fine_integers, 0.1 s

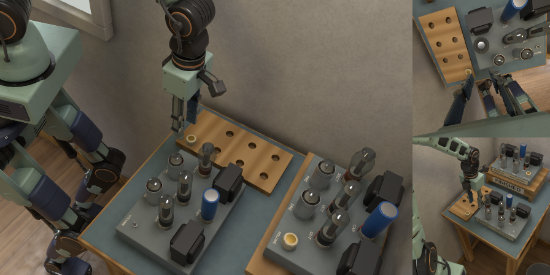R 432 -37 167, 1 0 -100, -32 -95 0, 44. Base. Camera 545 -605 833, -7 63 -78, 97 21 8
43236,-3681,16694,-30986,5048,-174,4447,0,0,0

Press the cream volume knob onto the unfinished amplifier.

43648,404,13065,-30938,5037,-89,4370,-16,-19,-1
